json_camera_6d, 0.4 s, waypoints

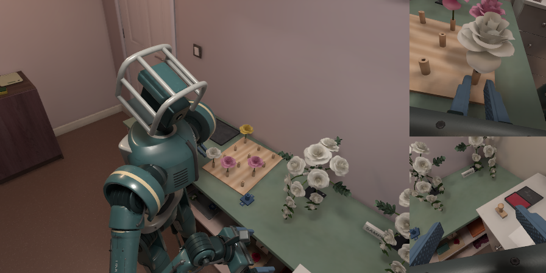R 155 326 783, 80 24 55, 33 58 -74, 110. L 9 104 1613, 66 71 -23, -68 44 -59, 20. Base. Camera 1147, 2 -79 -61
{"right": {"position": [0.155, 0.326, 0.783], "rotation": [0.502, -0.774, -0.385, 0.331, 0.584, -0.741], "gripper": 0.110}, "left": {"position": [0.009, 0.104, 1.613], "rotation": [0.316, -0.544, -0.777, -0.680, 0.441, -0.586], "gripper": 0.020}, "base": [0.000, 0.000, 0.000]}

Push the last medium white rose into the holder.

{"right": {"position": [0.155, 0.326, 0.783], "rotation": [0.502, -0.774, -0.385, 0.331, 0.584, -0.741], "gripper": 0.110}, "left": {"position": [0.050, 0.138, 1.591], "rotation": [0.316, -0.544, -0.777, -0.681, 0.440, -0.585], "gripper": 0.020}, "base": [0.000, 0.000, 0.000]}
